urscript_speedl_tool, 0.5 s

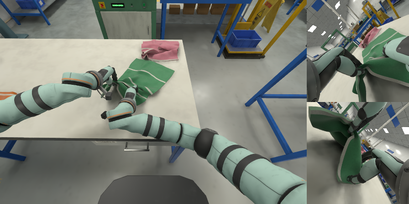R -91 479 346, 7 90 43, 14 -43 89, 49, tips 13 9 104, 18 70 106, 3 71 106. L -166 411 387, 9 94 33, -24 35 -91, 6, tips 11 -25 105, 14 -44 106, 3 -43 106. Base. Head 0 46. Camera 1307, 0 83 56, 100 0 0

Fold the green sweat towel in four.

speedl(in_tool([-0.024, 0.043, 0.020, -0.01, 0.15, -0.28]), a=5) # right
rq_move(92) # right
set_thumb([0.000, 0.000, 0.000]) # right
set_index([0.000, 0.000, 0.000]) # right
set_middle([0.000, 0.000, 0.000]) # right
speedl(in_tool([-0.002, 0.009, 0.008, 0.00, -0.03, -0.06]), a=5) # left
rq_move(255) # left
set_thumb([0.000, 0.000, 0.000]) # left
set_index([0.000, 0.000, 0.000]) # left
set_middle([0.000, 0.000, 0.000]) # left
set_base([0.000, 0.000, 0.000])
set_head([0.00, 0.00])
